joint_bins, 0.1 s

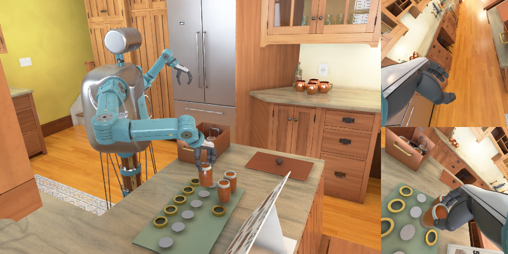R joints 26 78 -24 88 106 -64 -49, 429 -466 189, 0 0 -100, 71 71 0, 39, tips 15 19 125, 24 73 125, 6 73 125. L joints -8 61 50 128 69 -102 20, 326 474 323, 0 0 -100, -99 -15 0, 44, tips 15 -18 124, 24 -76 125, 6 -76 126. Torso joints 456. Base. Camera 408 -1462 735, -3 93 -36, 100 1 -5

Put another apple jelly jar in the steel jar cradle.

134 124 127 140 122 123 136 65 128 128 128 128 128 128 128 128 128 128 128 128 128 128 128 128 116 128 128 128 128 128 128 128 128 128 128 128 128 128
